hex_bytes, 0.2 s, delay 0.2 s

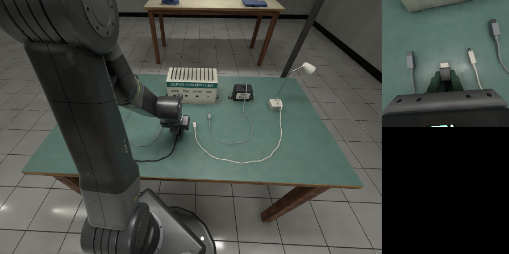R -57 583 484, 5 93 37, 99 0 -14, 25. Camera 1421, 0 76 65, 100 0 0

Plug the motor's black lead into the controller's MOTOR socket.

8977DC77C8067FE7F4FFF
